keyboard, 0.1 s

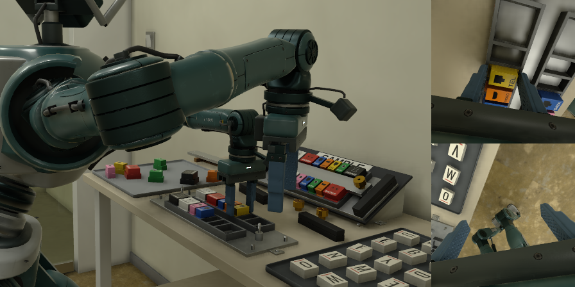R 108 223 767, 0 100 0, -29 0 -96, 110. L 70 399 1216, -1 100 0, -83 0 -56, 47. Base. Camera 435, 1 19 98, 100 -3 0

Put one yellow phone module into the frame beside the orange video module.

L> r12
